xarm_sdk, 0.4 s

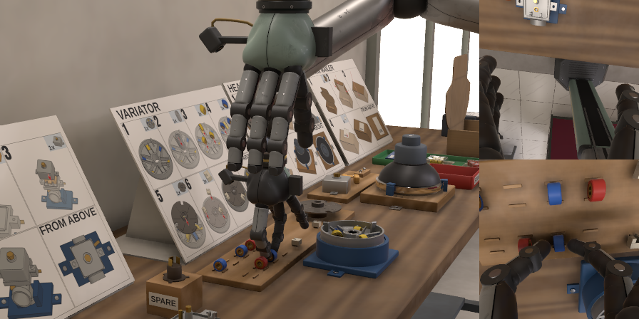R 579 -114 898, 0 -6 -100, -2 -100 6, 18, tips 0 -19 145, 23 102 129, 0 17 146, -23 102 129. L 414 255 1152, 0 0 -100, 0 -100 0, 126, tips 0 76 145, 23 -74 147, 0 -74 147, -23 -74 147. Base. Camera 110 1018 1309, 41 -89 -21, -91 -42 0
right.set_servo_cartesian([579.4, -113.8, 897.8, 176.6, 0.0, -1.1])
right.set_gripper_position(123)
right.move_thumb(0.0, -18.8, 144.9)
right.move_index(23.0, 102.2, 129.3)
right.move_middle(0.0, 17.1, 146.4)
right.move_ring(-23.0, 102.2, 129.3)
left.set_servo_cartesian([413.8, 255.0, 1151.9, 179.9, 0.1, 0.1])
left.set_gripper_position(850)
left.move_thumb(0.0, 75.7, 144.9)
left.move_index(23.0, -74.1, 146.5)
left.move_middle(0.0, -74.1, 146.5)
left.move_ring(-23.0, -74.1, 146.5)
base.move(0.0, 0.0, 0.0)

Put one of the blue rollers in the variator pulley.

right.set_servo_cartesian([579.6, -114.0, 897.8, 176.6, 0.0, -1.1])
right.set_gripper_position(0)
right.move_thumb(0.0, -10.3, 144.9)
right.move_index(23.0, 102.3, 129.2)
right.move_middle(0.0, 8.9, 146.4)
right.move_ring(-23.0, 102.3, 129.2)
left.set_servo_cartesian([413.8, 254.9, 1151.9, 180.0, 0.1, 0.1])
